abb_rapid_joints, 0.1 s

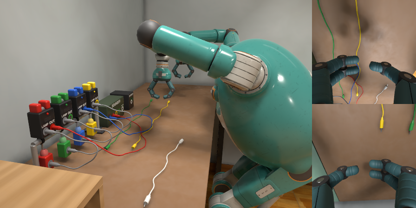R joints 112 120 -74 130 101 -91 36, 364 -425 142, 2 -15 -99, 100 2 2, 19, tips 0 -19 130, 12 18 131, -12 18 131. L joints 140 28 -93 94 111 -83 91, 416 -70 101, -1 15 -99, -100 0 1, 19, tips 0 19 130, 12 -18 131, -12 -18 131. Torso joints 346. Base. Camera 161 1036 414, 23 -93 -29, -97 -24 0
T_ROB_R: MoveAbsJ [111.6,119.5,-74.1,129.7,101.4,-91.2,36.0], vmax, fine, tool0;
T_ROB_R: g_MoveTo 19.2;
T_ROB_R: Set_thumb [0.0,-18.5,129.6];
T_ROB_R: Set_index [11.5,17.8,130.5];
T_ROB_R: Set_middle [-11.5,17.7,130.7];
T_ROB_L: MoveAbsJ [140.0,27.7,-92.9,94.0,111.1,-83.1,91.4], vmax, fine, tool0;
T_ROB_L: g_MoveTo 19.5;
T_ROB_L: Set_thumb [0.0,19.0,129.7];
T_ROB_L: Set_index [11.5,-17.5,130.8];
T_ROB_L: Set_middle [-11.5,-17.6,130.8];
Set_torso [345.6];
Set_base [0.0,0.0,0.0];

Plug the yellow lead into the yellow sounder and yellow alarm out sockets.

T_ROB_R: MoveAbsJ [111.7,119.2,-74.0,129.7,101.4,-91.5,36.3], vmax, fine, tool0;
T_ROB_R: Set_thumb [0.0,-19.0,130.0];
T_ROB_R: Set_index [11.5,17.8,130.2];
T_ROB_R: Set_middle [-11.5,18.2,130.6];
T_ROB_L: MoveAbsJ [139.9,27.9,-92.9,94.2,111.1,-83.0,91.3], vmax, fine, tool0;
T_ROB_L: Set_thumb [0.0,19.4,130.1];
T_ROB_L: Set_index [11.5,-17.4,130.9];
T_ROB_L: Set_middle [-11.5,-18.1,131.0];
Set_base [-1.0,-8.4,-0.7];
